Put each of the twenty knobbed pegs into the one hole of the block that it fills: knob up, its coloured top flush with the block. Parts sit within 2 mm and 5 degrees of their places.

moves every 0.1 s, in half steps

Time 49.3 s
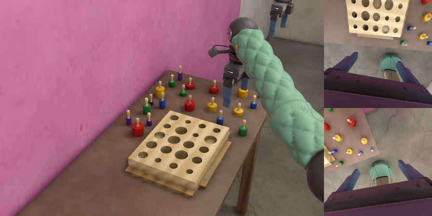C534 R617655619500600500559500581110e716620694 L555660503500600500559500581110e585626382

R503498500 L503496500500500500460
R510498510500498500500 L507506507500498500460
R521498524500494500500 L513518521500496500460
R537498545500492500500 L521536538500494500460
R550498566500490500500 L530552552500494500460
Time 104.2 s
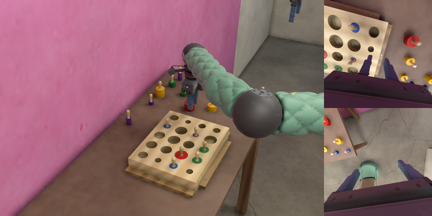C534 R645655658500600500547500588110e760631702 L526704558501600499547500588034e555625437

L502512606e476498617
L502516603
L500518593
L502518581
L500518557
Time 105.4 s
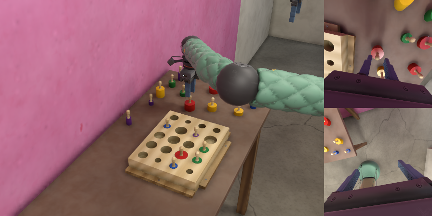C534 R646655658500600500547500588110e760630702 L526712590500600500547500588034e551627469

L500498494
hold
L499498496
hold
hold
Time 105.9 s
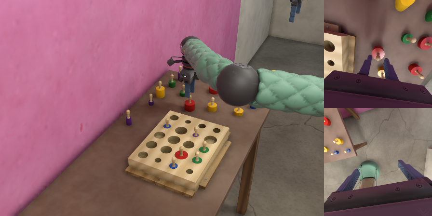C534 R646655658500600500547500588110e760630702 L526712590500600500547500588034e551627468

L503518497
L504536499
L501538499
L500528497
L500514497
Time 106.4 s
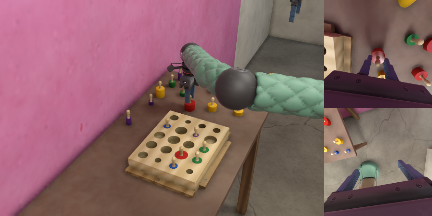C534 R645655658500600500547500588110e760630702 L526720590500600500547500588034e550631469

hold
hold
L503496497500500500466
hold
hold
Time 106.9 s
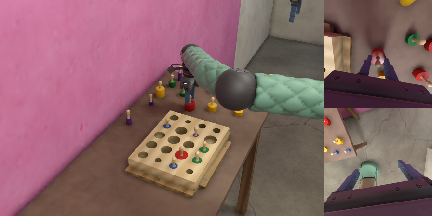C534 R646655658500600500547500588110e760630702 L526721590500600500547500588032e550631469

hold
hold
hold
L500496497
L500482497e501494513
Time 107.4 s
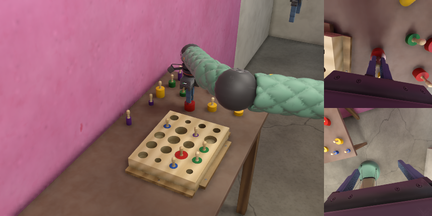C534 R646655658500600500547500588110e760630702 L526720590500600500547500588012e550631469

L499464493
L497440477
L494428458
L487432434e507480448
L483446415e508486435
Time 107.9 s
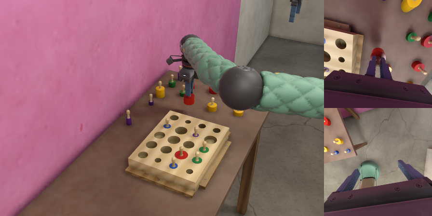C534 R646655658500600500547500588110e760631702 L524706581500600500547500588012e552624459

L480464407e510498428
L478476403e511504426
L478486397e512512422
L481492400e514516426
L480500398e517518426
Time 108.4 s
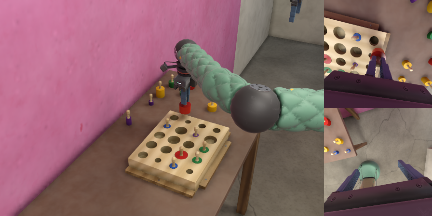C534 R645655658500600500547500588110e760631702 L518700555500600500547500588012e556625434

L480504404e517520435
L486514421e514520449
L490522445e507516473
L496520470e500516492
L500516489e496512504
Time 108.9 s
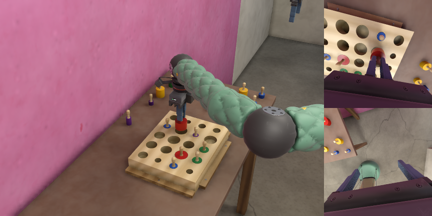C534 R645655658500600500547500588110e760631702 L514705536500600500547500588012e560629419

L501510496
hold
hold
L503494500
hold
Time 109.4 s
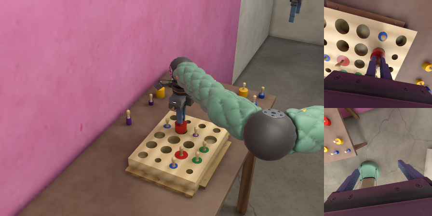C534 R645655658500600500547500588110e760631702 L514707535500600500547500588012e560630419

hold
L503496503
hold
L504496501
hold
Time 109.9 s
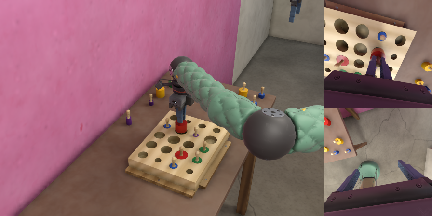C534 R645655658500600500547500588110e760631702 L514707536500600500547500588012e560630419

hold
L501496499
L501498499
L501502499
L501506499
L503516500
L504524499
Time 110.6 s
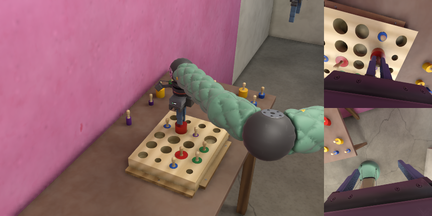C534 R645655658500600500547500588110e760631702 L514709536500600500547500588012e560631419

L504530499
L503528500
L503518500
L501508499
L501502499e494498514
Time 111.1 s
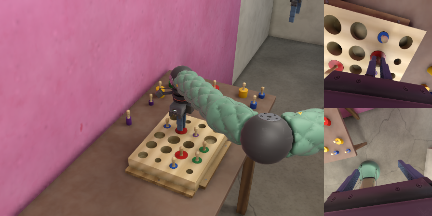C534 R645655658500600500547500588110e760631702 L514716536500600500547500588012e559633420

hold
hold
hold
L503496500500500500521
hold
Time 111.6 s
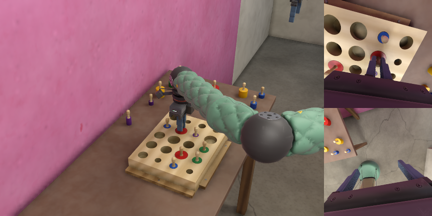C534 R645655658500600500547500588110e760630702 L514716536500600500547500588021e559633420

hold
hold
L499486501
L494470503
L479458513
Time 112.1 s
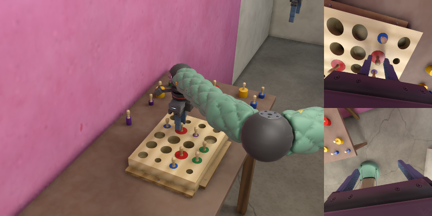C534 R645655658500600500547500588110e760630702 L513712536500600500547500588033e559632420

L456452524
L434456536e480482565
L422470544e476486581
L420484544e475496588
L420492544e475504593
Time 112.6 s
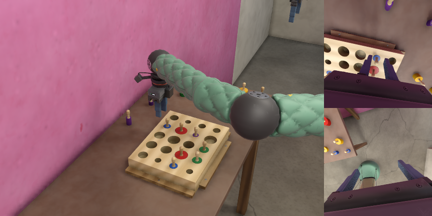C534 R645655658500600500547500588110e760631702 L493705547501600500547500588033e555628435

L417496544e476510598
L417500544e478518602
L417506544e481522608
L420512544500500503500e485528609
L427514540e486532610
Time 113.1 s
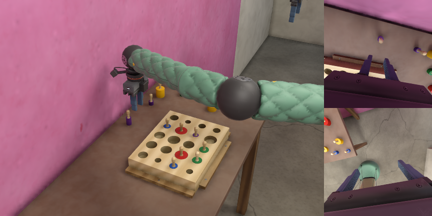C534 R645655658500600500547500588110e760631702 L472706558501600500547500588033e550631459

L441518531
L456520521
L476520510
L492516503
hold
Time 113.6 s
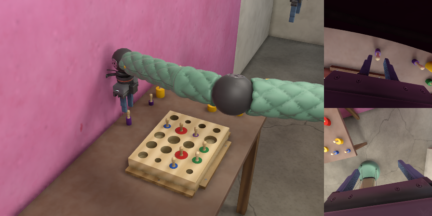C534 R645655658500600500547500588110e760631702 L462712564500600500547500588033e549637472

hold
hold
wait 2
L501498499
L501498496
hold
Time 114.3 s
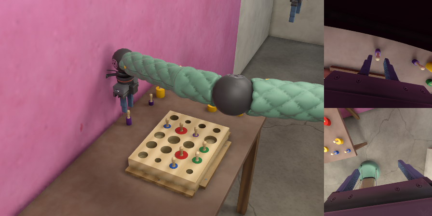C534 R645655658500600500547500588110e760631702 L462712563500600500547500588033e549637472

hold
hold
L501516499
L503536497
L503538497
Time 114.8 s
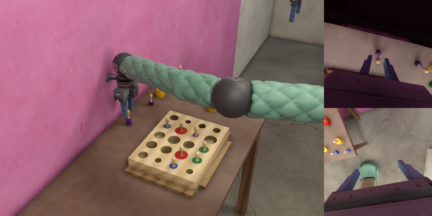C534 R646655658500600500547500588110e760631702 L462718563500600500547500588033e549639472

L501528499e499522530
L503512500
hold
hold
L501496499500500500467
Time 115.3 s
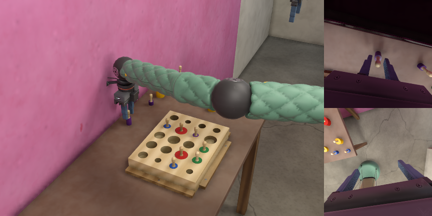C534 R646655658500600500547500588110e760630702 L462720563500600500547500588033e549640473

hold
L501498499
hold
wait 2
L503494497
L504482493
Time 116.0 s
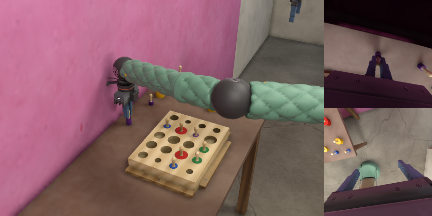C534 R645655658500600500547500588110e760630702 L462720563500600500547500588012e549640473

L507464484
L518450462
L529444436
L538448416e508476421
L542458409e512478417
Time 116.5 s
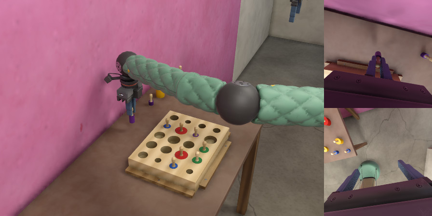C534 R646655658500600500547500588110e760631702 L467709551499600500547500588012e550633455

L543466402e515488411
L543472402e521498408
L546476399e524500408
L546478402e527502414
L546480399e531506412
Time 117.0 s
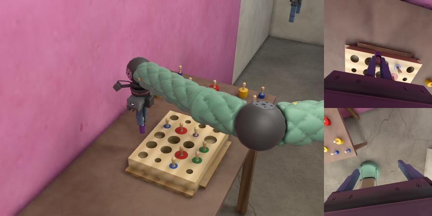C534 R645655658500600500547500588110e760631702 L479702524499600500547500588012e558630424

L546484399e534512415
L546490402e535518419
L543500405e536522423
L535514428e528518446
L527524448
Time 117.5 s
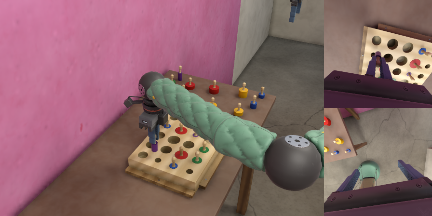C534 R645655658500600500547500588110e760631702 L490702498500600500547500588012e570635399

L517524472
L507518487
L503508497
hold
hold
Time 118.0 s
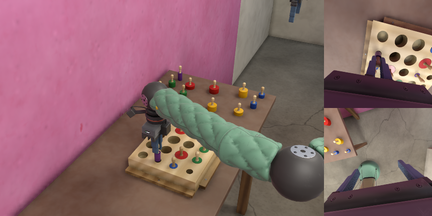C534 R645655658500600500547500588110e760631702 L492707494500600500547500588012e572637396

hold
hold
L503496503
L504494504
hold
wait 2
